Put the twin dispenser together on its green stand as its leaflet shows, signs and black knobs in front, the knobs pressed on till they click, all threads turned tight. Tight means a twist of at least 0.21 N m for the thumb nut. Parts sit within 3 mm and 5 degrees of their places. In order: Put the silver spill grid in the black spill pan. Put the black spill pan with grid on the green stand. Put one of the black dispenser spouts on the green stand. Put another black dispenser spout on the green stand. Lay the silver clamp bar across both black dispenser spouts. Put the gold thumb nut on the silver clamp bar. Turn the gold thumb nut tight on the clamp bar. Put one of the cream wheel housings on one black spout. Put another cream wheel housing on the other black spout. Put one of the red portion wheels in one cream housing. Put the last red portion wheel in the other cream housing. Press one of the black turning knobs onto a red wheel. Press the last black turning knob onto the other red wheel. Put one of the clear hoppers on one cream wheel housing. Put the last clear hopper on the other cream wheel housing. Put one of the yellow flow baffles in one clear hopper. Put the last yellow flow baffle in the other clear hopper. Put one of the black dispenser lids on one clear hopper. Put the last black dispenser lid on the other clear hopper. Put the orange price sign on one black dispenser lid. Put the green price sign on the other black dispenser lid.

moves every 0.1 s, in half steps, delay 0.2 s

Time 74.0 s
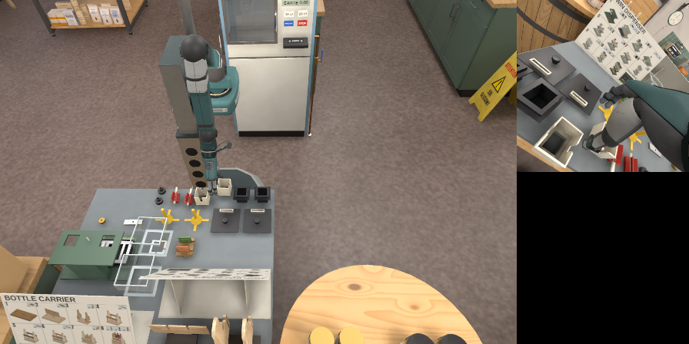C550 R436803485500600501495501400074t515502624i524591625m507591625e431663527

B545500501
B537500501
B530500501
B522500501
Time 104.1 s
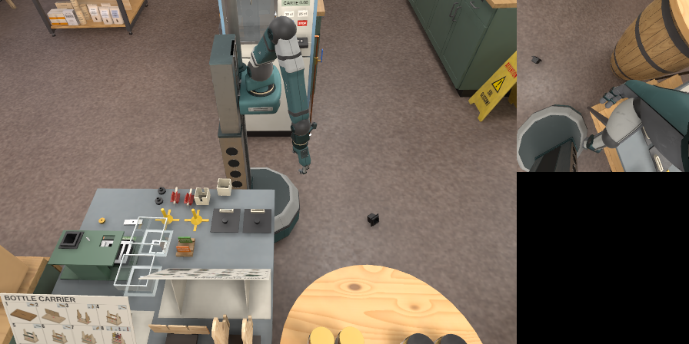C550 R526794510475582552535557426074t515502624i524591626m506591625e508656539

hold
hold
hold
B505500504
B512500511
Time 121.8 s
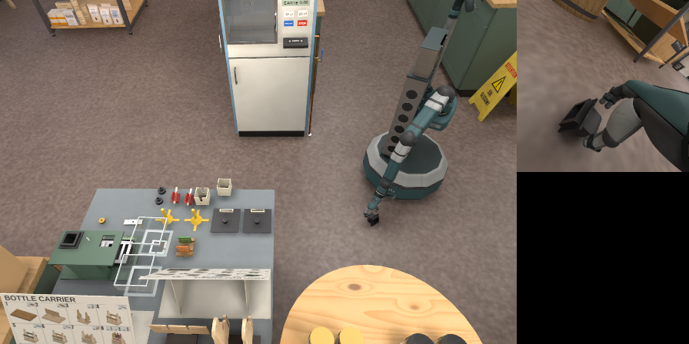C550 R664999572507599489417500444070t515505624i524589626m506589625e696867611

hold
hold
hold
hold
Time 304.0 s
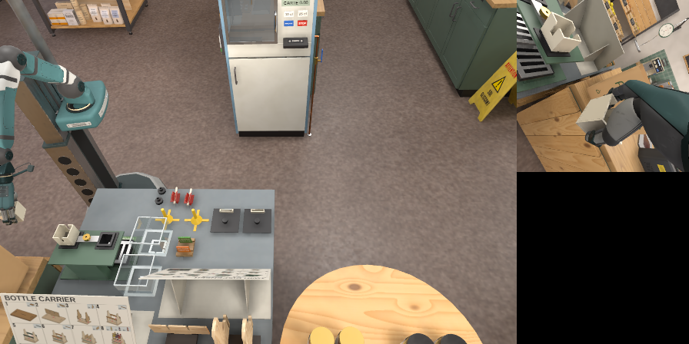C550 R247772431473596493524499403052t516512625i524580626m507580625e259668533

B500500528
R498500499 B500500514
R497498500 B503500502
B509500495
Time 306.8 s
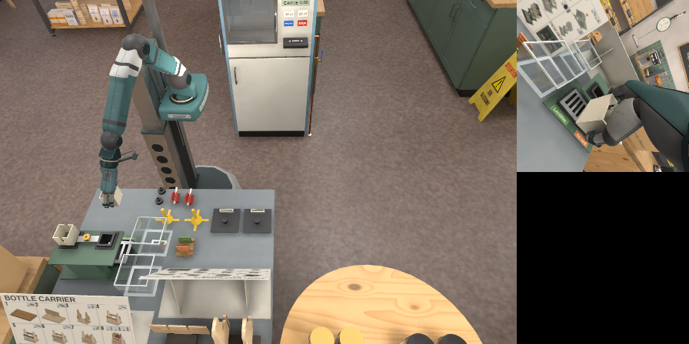C550 R340771447472596499501499400052t516512625i524580626m507580625e375668544

B528499489
B520499492
B512500496
hold
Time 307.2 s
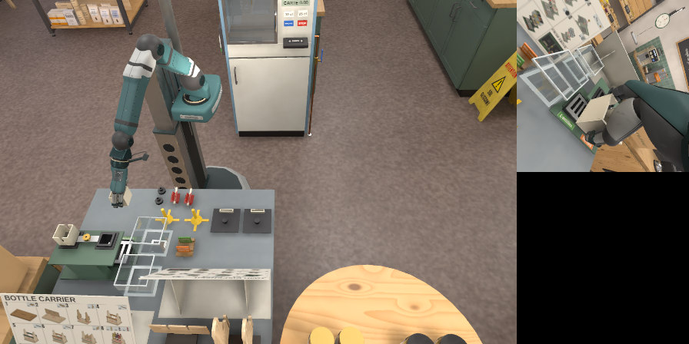C550 R349771447472596500496499400052t516512625i524580626m507580625e387668542

hold
hold
hold
hold
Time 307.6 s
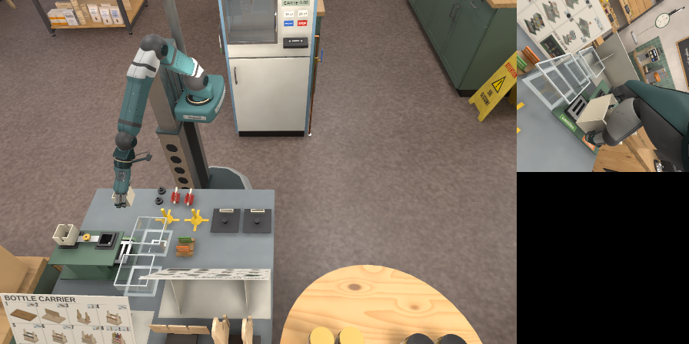C550 R351771447472596501496499400052t516512625i524580626m507580625e390668542

R488508474 B500500500
R475516446
R467522431
R469522433500502500500
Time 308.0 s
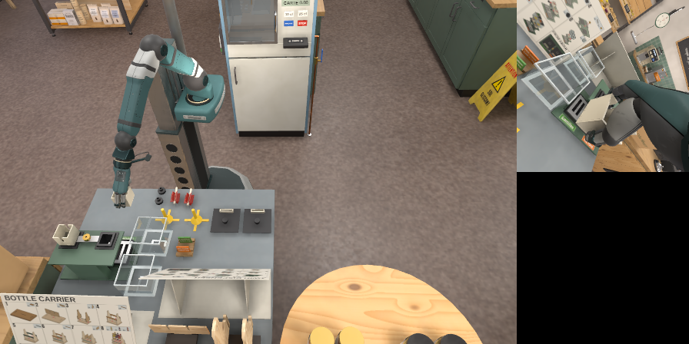C550 R351772447472596501496499400052t516512625i524580626m507580625e390670540

R469520435
R469518435
R469520433
R469520433
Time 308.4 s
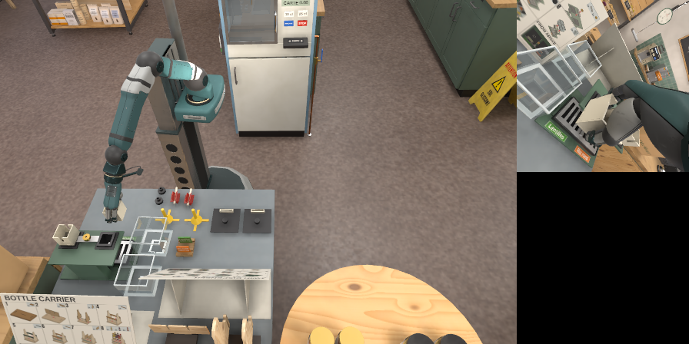C550 R344776432473596501495500400052t516512625i524580626m507580625e385681530

R470520434
R472518438497502500500
R482512460
hold
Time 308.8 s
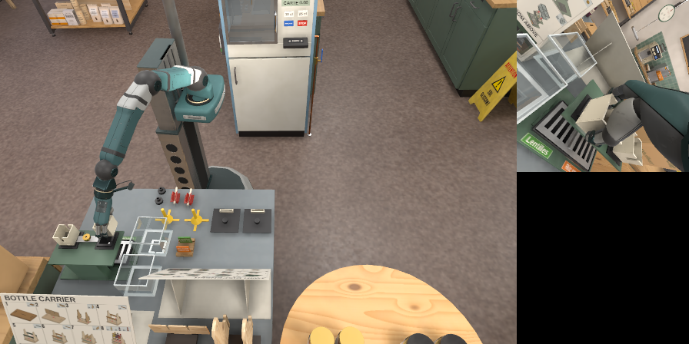C550 R337781418473596502495500400052t516512625i524580626m507580625e381695521

hold
hold
hold
hold
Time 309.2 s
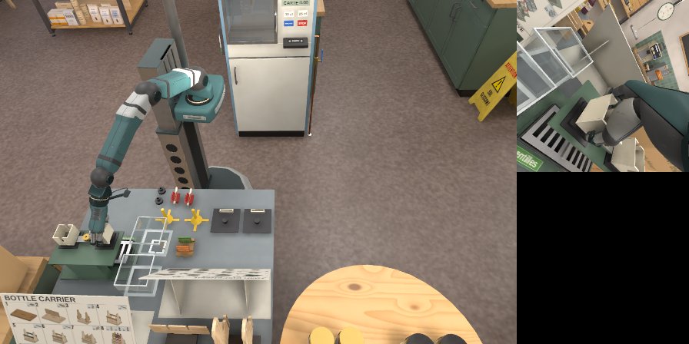C550 R335782413473596501494499400052t516512625i524580626m507580625e380702518

hold
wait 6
R503502500503498500500
R501506498
R501510498
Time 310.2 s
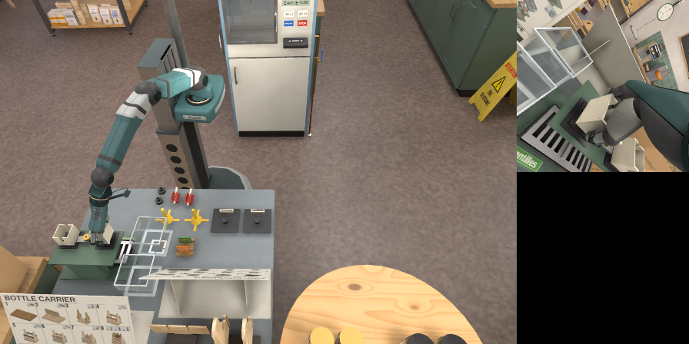C550 R335782413473596501494499400052t516512625i524580626m507580625e380702518

R500512500t500521497i500489499m499489498
R500514500
R500516500
R500512500
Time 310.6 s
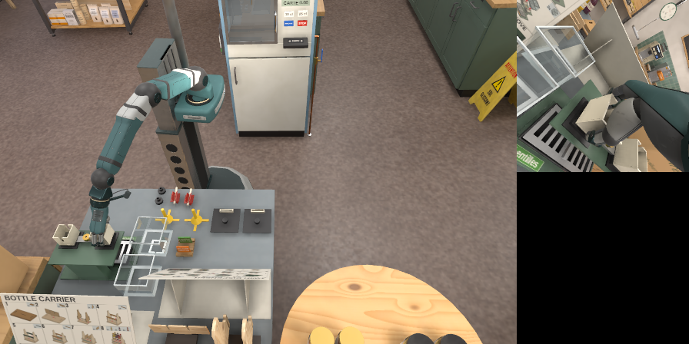C550 R335784412473596502495500400052t516512625i524580626m507580625e380703517

hold
hold
Rt501511499i500495499m500495499
Rt501500500i500499500m500499500
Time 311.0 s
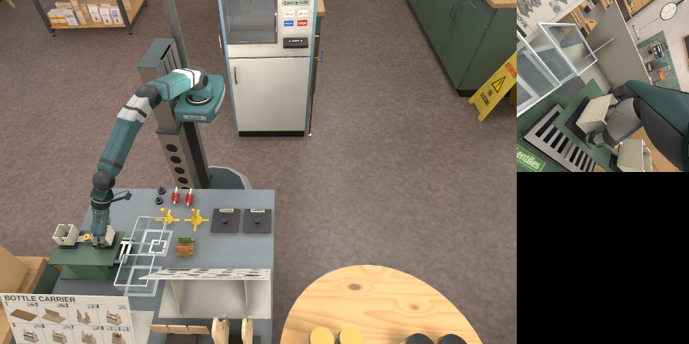C550 R335786412473596502495500400052t515512624i525579626m506580626e379704517

Rt500498500i500502500m500502500
Rt500496500i500504500m500504500
Rt500492500i500511500m500510500
Rt500492500
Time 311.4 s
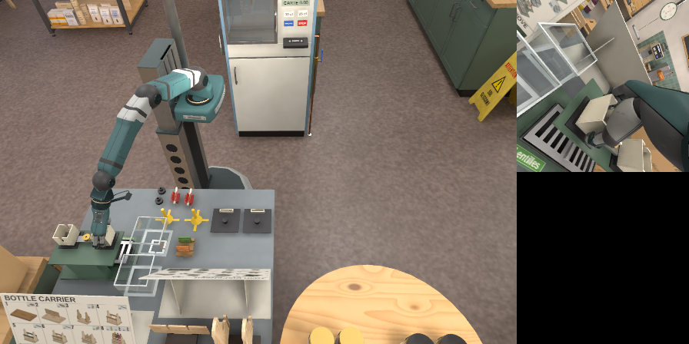C550 R335786412473596502495500400057t515510625i525581626m507581626e379704517

Rt500496500i499505500m500505500
Rt500500499
R500478500t500501500
R500442500t500501500
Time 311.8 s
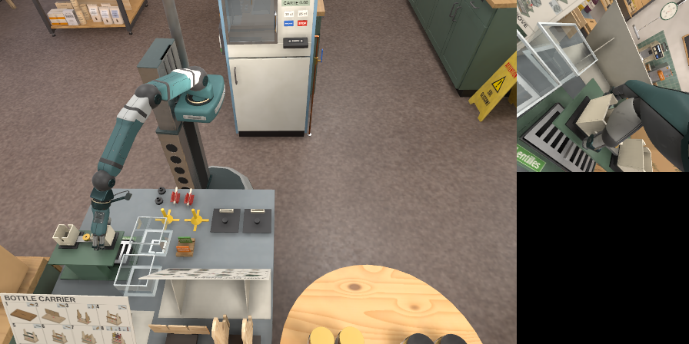C550 R335786412473596502495500400073t515503625i524590626m507590626e379704517

R506418502500502497500t500512500i500490499m500488499
R516418509498508493500i500489500m500488500
R531442516496514486500t500511500i500489500m500488500
R545472524497522479500t500510500i500488500m500488500
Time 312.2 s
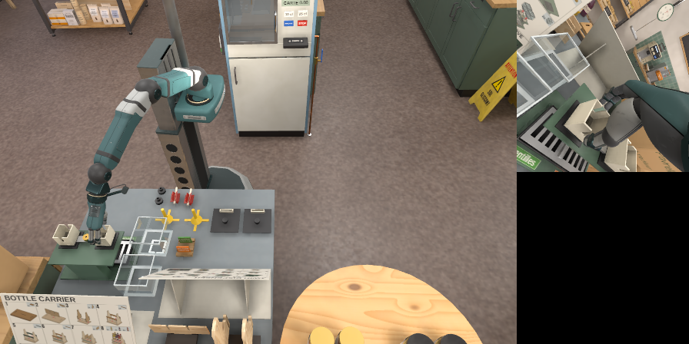C550 R336775413474597502494500400060t515509624i524584625m507584625e380700519

R554494529496526475500t500510500i500488500m500488500
R557504532494528473500t500509500i500487500m500489500
R551524526496526478500t500510500i500495500m500494500
R538558520497520482500t500503500i500495500m500496500
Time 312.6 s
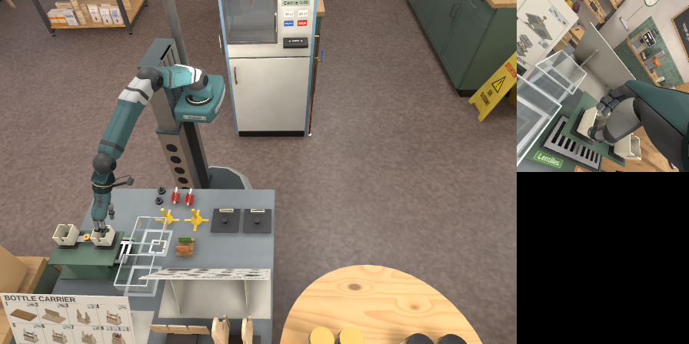C550 R346770418489599501478499402032t515522624i524570626m507568626e384690523

R523566513499512489500t500504500i500498500
R512540505t500502499i500497499m500498499
Rt500508498i499495499m500496498
Rt500502500i500501500m500501500
